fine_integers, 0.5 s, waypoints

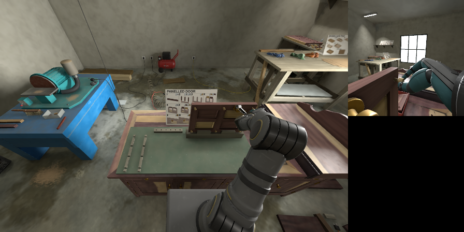R 563 -326 311, 77 -30 -56, -4 -91 42, 3, tips 13 28 104, 13 50 105, 6 37 54. Base. Head 0 45. Camera 21 158 806, 71 0 -71, 0 -100 0
56295,-32552,31106,24571,2058,11730,272,1278,2803,10419,1317,4962,10508,588,3708,5421,0,0,0,9,7860

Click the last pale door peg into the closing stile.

57767,-32556,31109,24574,2066,11727,0,1570,5246,9330,1806,2524,9237,588,3809,5367,0,0,1,9,7860
